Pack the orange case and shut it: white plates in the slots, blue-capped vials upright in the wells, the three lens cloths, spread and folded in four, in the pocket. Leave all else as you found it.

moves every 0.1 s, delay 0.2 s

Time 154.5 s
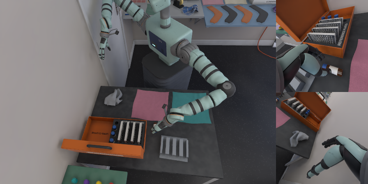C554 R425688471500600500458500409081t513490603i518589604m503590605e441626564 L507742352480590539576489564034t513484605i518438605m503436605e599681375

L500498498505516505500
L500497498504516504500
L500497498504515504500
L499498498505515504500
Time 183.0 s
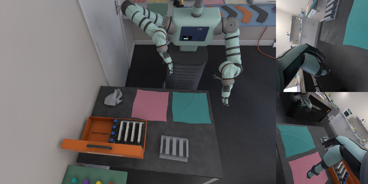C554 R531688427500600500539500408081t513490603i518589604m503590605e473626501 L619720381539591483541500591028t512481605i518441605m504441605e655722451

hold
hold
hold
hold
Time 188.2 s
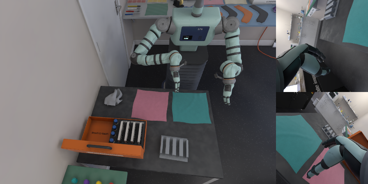C554 R547730422499600496499496400081t513490603i518589604m503590605e480706472 L620720381539590483541500591028t512481605i518441605m504441605e655722451

Re501502500
hold
hold
hold
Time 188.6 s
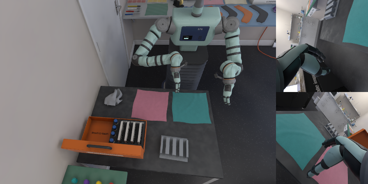C554 R548732423500600497499497400081t513490603i518589604m503590605e480707473 L620720381539590483540500591028t512481605i518441605m504441605e655722451

R500499501t500504501i500496501m500496500 L498500505500499502500t500504500i500496500m500496500
R501501501t500510501i500490501m500490500 L496503510501499503500
R501503501t500511501i500488501m500488500 L494506515501498505500
R501504501t500513500i500488500m500488500 L492507518501497506500
R501504501t500511500i500489500m500488500 L491508519502497507500
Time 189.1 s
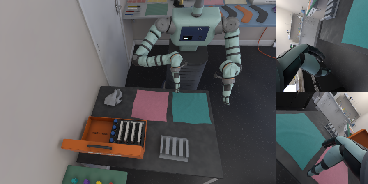C554 R548732423500600497499497400074t513496605i518582606m503583605e480708473 L618721384536592484539501592034t512484605i518437605m503437606e654725453

R502504501t500511500i500489500m500488500 L491509520502497507500
R502504501t500502500i500499500m500498500 L491509520502497507500
R501504500t500510499i500495499m500498499 L491508520502497507500
R501503500500500499500t500501500i500498500m500498500 L491508519502497507500
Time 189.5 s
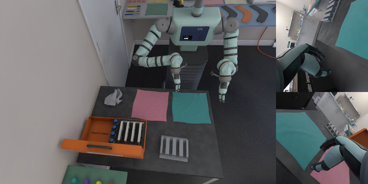C554 R549735423500600497499497400050t513508605i518570606m504570605e481709474 L615725391528595487535502594036t512485605i518437605m503437606e651729458

R501504501t500504500i500495500m500495500 L492509519502497507500e501508511
R501504501t500502500 L491509520502497507500e507506509
R501504501t500507500i500496500m500499500 L491509520502497507500e504507511
R502504501t501518497i500488498m500495499 L492509520503497507500e500508514
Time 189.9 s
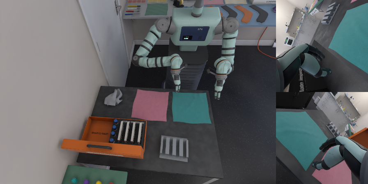C554 R549737423501600497499497400041t513513604i518565605m504566605e481711475 L610730401517598491530503595036t512485605i518437605m503437606e651735466

R502504501t500502500i500498500m500499500 L492509519503497507500e502507513
R501505501t500496500i500503500m500499500 L491509519502496508500e503507514
R501508501 L492510518502496509500
R502509501 L493513516502498506500
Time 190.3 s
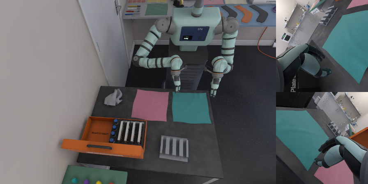C554 R549740423501600497499497400026t513523604i518558605m504563605e481712476 L605735409507600495525503597036t512485605i518437605m503437606e651739472

R502510501 L493517514
R502512501 L495520510
R501512501 L496520507
R501512501 L497519505
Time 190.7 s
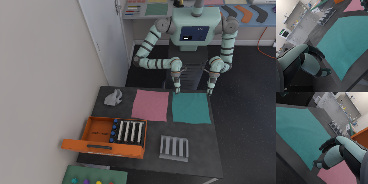C554 R550745423501600497499497400035t513516604i518564605m504564605e482715477 L602742416500600497522503598036t512485605i518437605m503437606e654742479

R501511501 L498516505
R501508501 L498512504
R501505501 L499508503
R501502501
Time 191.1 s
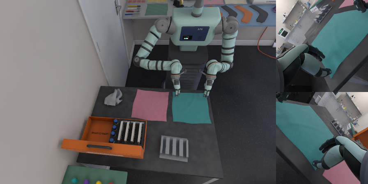C554 R550751423501600497499497400036t513516604i518564605m504564605e483717479 L600750418500600497522503598036t512485605i518437605m503437606e657742482

L500500501
hold
hold
hold
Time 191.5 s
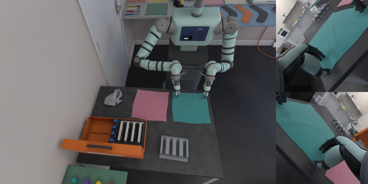C554 R550752423501600497499497400036t513516604i518564605m504564605e483717479 L600752418500600497522503597036t512485605i518437605m503437606e658743482

hold
L501498500
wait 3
R500500501 L501500501
R500501501 L501501501
R501501501 L500501501
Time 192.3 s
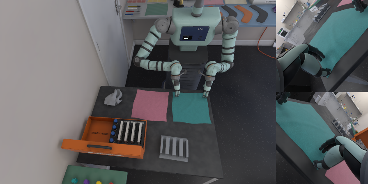C554 R550752423501600497499497400036t513516604i518564605m504564605e483717479 L600752418500600497522503597036t512485605i518437605m503437606e658742482

R501501500 L500501501
hold
R500499501
L500499501
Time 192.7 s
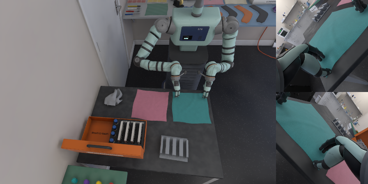C554 R550753423501600497499497400036t513516604i518564605m504564605e483717479 L600753418500600497522503597036t512485605i518437605m503437606e658742483

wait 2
R501500501 L500499501
R501501501 L500500501
R500502501 L501501501
R500502501 L501501501
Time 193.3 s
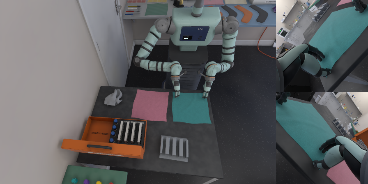C554 R551754423501600497499497400036t513516604i518564605m504564605e483718480 L600753418500600497522503597036t512485605i518437605m503437606e658743483

R500502501
L500501500
Rt500499501
Rt500498501
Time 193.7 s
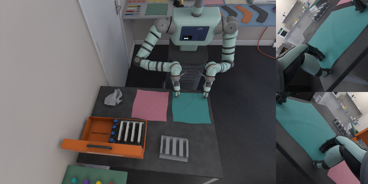C554 R551754423501600497499497400035t513516604i518564605m504564605e483718480 L600754418500600497522503597036t512485604i518437605m503437606e659742483

R500502500 Lt501500500
hold
Rt500502500i500498500m500498500 Lt501496500i500502500m500503500
R500502501t500504500i500495500m500496500 Lt500495500i500505500m500505500
R500501501m500496500 Lm500505500
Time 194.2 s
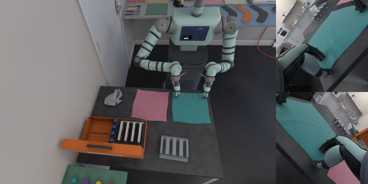C554 R551754423501600498499498400035t513516604i518564605m504564605e483718480 L600754418500600498522502598036t512485604i518437605m503437605e659742483

Rt500504500i500495500m500496500 Lt500495500i500505500m500505500
Rt500504500i500495500m500496500 Lt501495500i500505500m500505500
Rt500505500m500496500 Lt501495500m500505500
Ri500495500m500496500 Lt501494500i500505500m500505500
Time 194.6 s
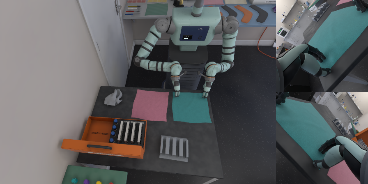C554 R551754423501600498499498400028t513517605i518557605m504559605e483718480 L600754418500600498522502597028t512483605i518443605m504443605e659742483

Rt500506500i500495500m500496500 L500500500t500494500i500505500m500505500
Rt500506500i500495500m500496500 Lt500493500i500505500m500505500
Rt500506500i500495500m500496500 Lt500493500i500505500m500506500
Rt500507499i500495500m500495500 L500501500t500493500i500505500m500506500
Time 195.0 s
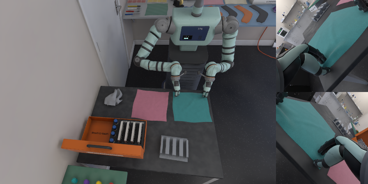C554 R551754423501600498499498400021t513519605i518552605m504554605e483718480 L600754418500600498522502597018t512479605i518449605m504449606e659742483

Rt500507499i500495500m500495500 Lt500493500i500505500m500506500
Rt500507499i500495500m500495500 L501501500t500492499i500505500m500506500
Rt500506500i500494500m500495500 L501501500t501491499i499505500m500506500
Rt500505500i500494499m500495500 Lt500491499i499506499m500506499
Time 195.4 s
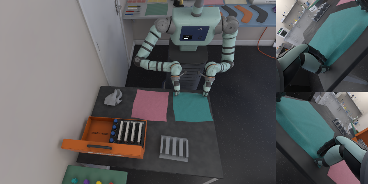C554 R551754423501600497499497400010t513525604i518546606m504548605e483718480 L600754418500600498522502597007t512474605i518454606m504456606e659742483

Rt500505500i500494499m500495500 Lt500492499i500506498m500501499
R500501501t500506500i500495499m500495500 Lt500491497i500504498m500503498
Rt500506500m500495500 Lt501484494i499509496m500506497
Rt500507499m500495500 Lt502477491i498514494m501509496
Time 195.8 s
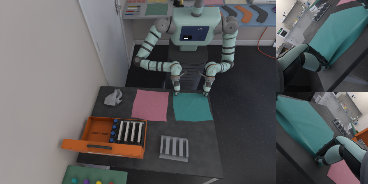C554 R551754423501600497499497400001t513528605i518541605m504543605e483718480 L600754418500600497522503597000t513471606i518457605m503458605e659742483

Rt500509499 L500500500t502476490i498515493
Rt500510499
Rt501512496i499496498m500497498 L501501500
R499501500t502521492i498490495m500493496
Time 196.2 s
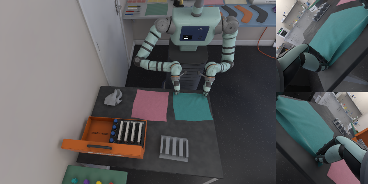C554 R551753423501600497499497400000t512530606i518541605m504540606e483718480 L600754418500600497522503598000t513470605i517458605m506460605e659742483

Rt503526488i498485493m501491495
Rt503526489
R500501500
hold
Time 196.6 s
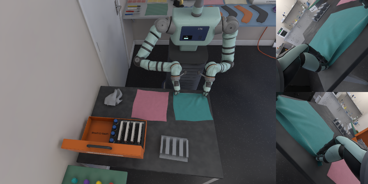C554 R551754423501600497499497400000t512531606i517541605m502538605e483718480 L600754418500600497522503598000t513470605i517458605m506460605e659742483

R500502501
hold
hold
hold
hold
hold
R499501500
hold
hold
R500502501
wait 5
R499498500 L500498500
R499493499 L500493499
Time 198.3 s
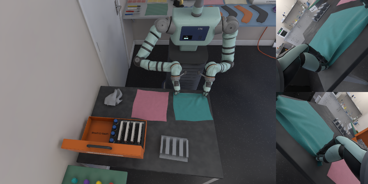C554 R551754423501600497499497400000t512531606i517541605m502538605e483718480 L600754418500600497522503598000t513470605i517458605m506460605e659742483

R500487497 L501487498
R500483497 L501482498
R500482496 L500482496
R500482493 L500483494
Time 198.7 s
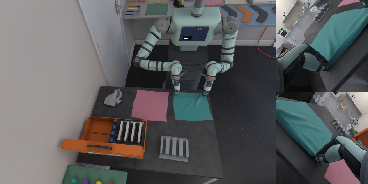C554 R550750422501600497499497400000t512531606i517541605m502538605e483717479 L600750417500600497522503598000t513470605i517458605m506460605e657743482

R500484490 L501484491
R500486488 L500485489
R500487487 L500486489
R500487487 L500488489
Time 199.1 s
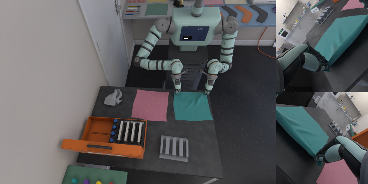C554 R550743417501600497499497400000t512531606i517541605m502538605e484713474 L600743413500600497522503597000t513469605i518458605m506461605e652741476

R500489487 L501489487
R500490485500500500500 L501490486
R500492484 L500492486
R500493485 L500493486e502492486
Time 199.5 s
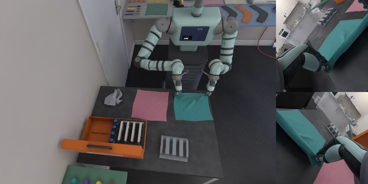C554 R550738410501600498499498400000t512531606i517541605m502538605e486710470 L600738407500600498522502598000t513469605i518458605m506461605e649738471

R500495486 L500494487
R500496488 L501496489
R500497491 L501497492
R500497494 L500497495
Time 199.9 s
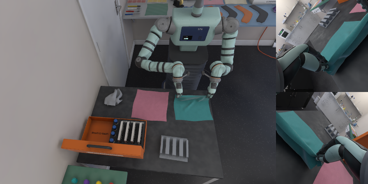C554 R550737404501600498499498400000t512531606i517541605m502538605e488708467 L600737400500600498522502597000t513469605i518458605m506461605e649735466

L500498498
R500498500
hold
L501498501
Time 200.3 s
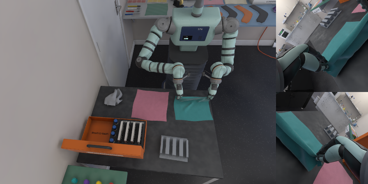C554 R550736402501600498499498400000t512531606i517541605m502538605e488708466 L600736399500600497522503598000t513469605i518458605m506461605e649735465

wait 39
R500499497501499500500 L500499497501499500500
R500499493503498501500 L500499493503498500500
R500499488505497501500 L500499489505497500500e498490486
R500500484507496500500 L500500486506496499500e502485480
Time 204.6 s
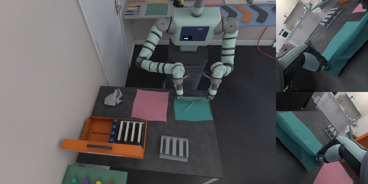C554 R550736401500600499500499400000t512531606i517541605m502538605e489707465 L600736398500600499521501598000t513469605i518458605m506461605e648734463

R500501483507497500500 L501501485507497499500e499485481
R500503484506499501500 L500503485507499499500
R500504485507500501500 L500504486506499499500
R500505485507500500500 L500505486506500499500
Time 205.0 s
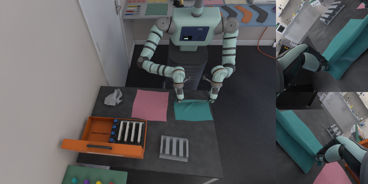C554 R550737394500600509504509401000t512531606i517541605m502538605e493704460 L600737391501600509517491598000t513469605i518458605m506461605e647728456

R500507485507500500500 L500506486507500499500
R499509486507500501500 L500508488507500499500
R500510488507500501500 L500510489507500499500
R500511490507500500500 L501511490507500499500
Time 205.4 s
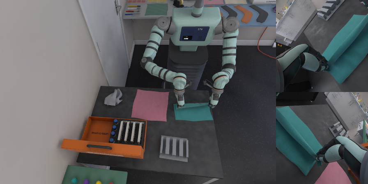C554 R549741387499598521504521402000t512531606i517541605m502538605e500701456 L599741385503598520516480597000t513469605i518458605m506461605e644723451

R500512491507500500500 L500512492507500499500
R500513492507500501500 L500513493507500499500
R500512494506500501500 L500512495507500499500
R500511497505500501500 L501511497506500499500
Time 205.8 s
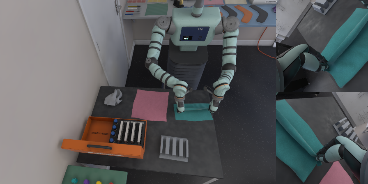C554 R549747382499594533504533406000t512532605i517541605m502538605e509699452 L599747381505595531516468594000t513469605i518458605m506460605e641718447

R500508499504500500500 L501508499504500499500
R500505501503500500500 L500504500502500499500e500492494
R499502502 L500502501e502494495
L501499501500500500500
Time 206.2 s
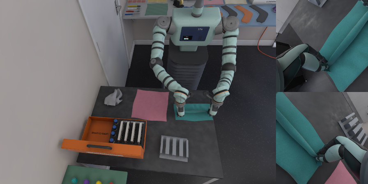C554 R549752380498591541504541409000t512532605i517541605m502538605e515698450 L599752379506592539515460590000t513469605i518458605m506460605e639715445

hold
hold
hold
hold
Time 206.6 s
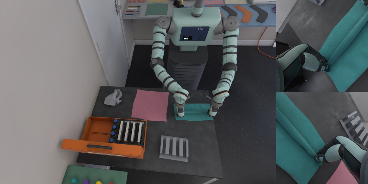C554 R549753381498591541504541409000t512532605i517541605m502538605e515699450 L599752379506592540515460590000t513469605i518458605m506460605e640715444

R500497501t503524489m502493496 Lt502478491i499514494
R500496501t502514494i500495497m501501498 L500497501t501487495i500505498m498499499
R500495501t501495499i501515502m500517501 L500496501t500505499i501488501m498485501
Rt501481499i501525501m500526500 L500495501t500518500i501479501m499472502
R500496501t501477499i500522500m501522500 Lt500522500i500475499m499476500
R500495501t500482500i500516499 L500496501t500517500i500482499m499487499
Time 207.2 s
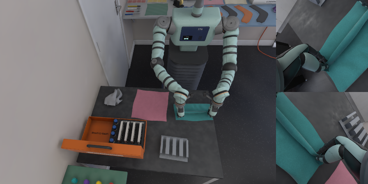C554 R549752380498591541504541409011t513528604i518552606m503552606e515698450 L599751379507592540515460590012t513473604i518449606m504448606e640714444

R500495502t500492500i500507499m500508500 L500496501i500492499m499494498
R500496502 L500496502t500502500
R500496501m500503500 L500496502m500498500
R500495501 L500496501
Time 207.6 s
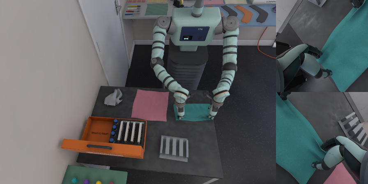C554 R549751380498591541504541409044t513511604i518567605m503567605e515698450 L599750379506592540515460590044t513489604i518432605m503433605e640714444

L500495501
R500496501
R500496501 L500496501
R500496502 L500496501
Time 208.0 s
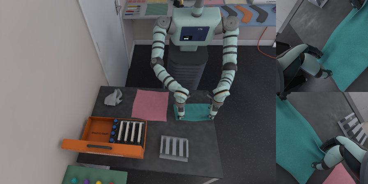C554 R549749380498591541504541409044t513511605i518568605m504568605e515697450 L599749379506592540515460590045t513489605i518432605m503432605e640714444

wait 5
R500498502
hold
hold
R499497498 L500497497
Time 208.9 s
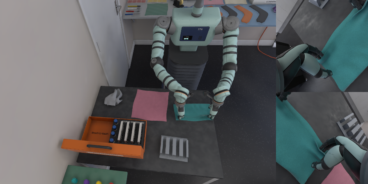C554 R549749380498591541504541409044t513511605i518568605m504568605e515697450 L599749379506592540515460590045t513489605i518432605m503432605e640714443

R499496493 L500496493
R499494489 L499493489
R499490487499500500500 L499490486
R499485492497500500500 L499485490498500500500
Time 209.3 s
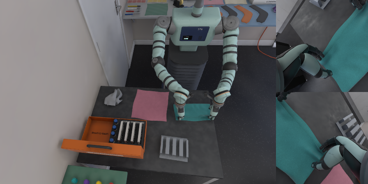C554 R549748377498591541504541409044t513511605i518568605m504568605e518694448 L599748375506591540515459590045t513489605i518432605m503432605e638710441

R499481497496500500500 L500481496496500501500
R499480500496500500500 L500480500495500501500
R500482501496500500500 L500482501
R499487501 L500487500498500500500
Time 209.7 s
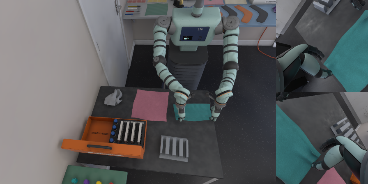C554 R548741373498593537504537407044t513511605i518568605m504568605e518691447 L598741372505593536515464592045t513489605i518432605m503432605e638707439

R500491501499500500500 L500491500
R500494502 L500495501499500500500
hold
R500498502
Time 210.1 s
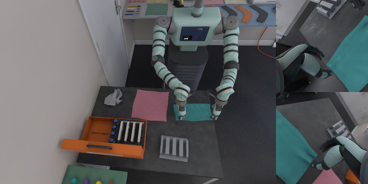C554 R548737373498594535504535406044t513511605i518568605m504568605e516691447 L598738371505594534515466593045t513489605i518432605m503432605e638706439

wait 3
L501498502
hold
hold
L500498502
hold
hold
R498494507498499499500t500501500 L503499506499503501500t500499500m500501500
R496490514497498499500t500507500i500496500m500498500 L506499510498507502500t500493500i500504500m500502500
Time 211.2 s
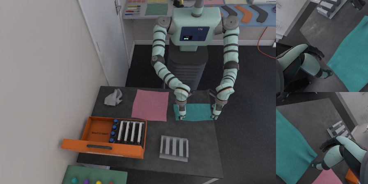C554 R548737373498594535504535406044t513511605i518568605m504568605e516691447 L598737372506594534515466593045t513489605i518432605m503432605e638707439

R494486521497497499500t500503500i500498500 L509499515497512503500t500497500i500502500
R492483526496496499500t500505500i500497500e467504511 L512500519497515503500t500495500i500503500m500502500
R492481529496496499500t501512498i500492499m500495499 L513500521497516503500t501489498i500508499m500506499
R492481529497496499500t500502500i500498500m500499500 L513500521496516504500t500498500i500502500m500501500
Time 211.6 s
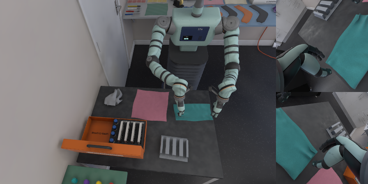C554 R546732381498596529509529405038t513515605i518565605m504566605e503694452 L602738377507596528532471590038t513485605i518435605m503434605e645714443

R491482528497496499500t500497500m500499500 L513500521496516504500t500502500m500501500
R491482527496496499500 L514500520497516504500
R491481527496496498500 L514500520497516503500
R491481528497495499500 L513501520497516503500t500502500i500499500
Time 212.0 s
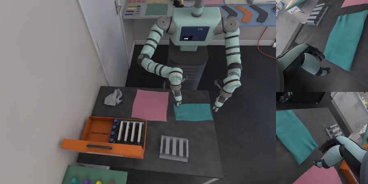C554 R542725393497598521515522404035t513516604i518563605m504564605e489694458 L608738385507598520554479581034t513483604i518437605m503436605e655721450

R492481528497495499500 L513501520497516504500
R492482527496496499500 L513500520497517504500
R491481527496496499500 L514500520497517504500
R491481527497495499500 L514501520497516504500
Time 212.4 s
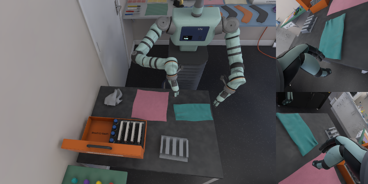C554 R538717404498599514522515403036t513515604i518563605m504564605e479692465 L614739394506599513574487566036t513485604i518436605m503436605e663726457

R492482527497495499500 L514501520496516504500
R491482527496496499500e482495518 L513500520496516504500
R491481528496496499500e483495519 L513500520497516503500
R492482527496496499500 L513501519497516503500
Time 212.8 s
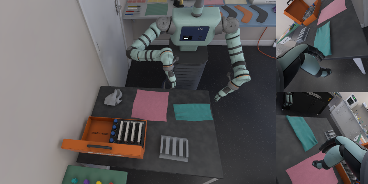C554 R535710416498600507529508404036t513515604i518563605m504564605e470689473 L620740402502600505588495547036t513485604i518436605m503436605e670729465

R492483524497496499500 L513500517497515503500e508505512
R494485521498496499500 L511500515498513503500
R495488516498497499500 L508500511499509502500
R497491511 L505500508499506501500
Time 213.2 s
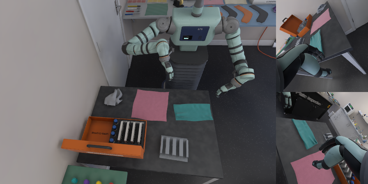C554 R531703426499600502535502406036t513515604i518563605m504564605e463685482 L625741409498600500597501526036t513485604i518436605m503436605e675731470

R498496506 L503500505
R499498502500500500500 L501499502500501501500
hold
hold
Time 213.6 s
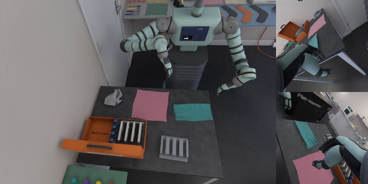C554 R530701429500600500536500407036t513515604i518563605m504564605e461684484 L626741411497600499598503520036t513485604i518436605m503436605e676732472

hold
L501498501
B503501496
B511504482
B522507464
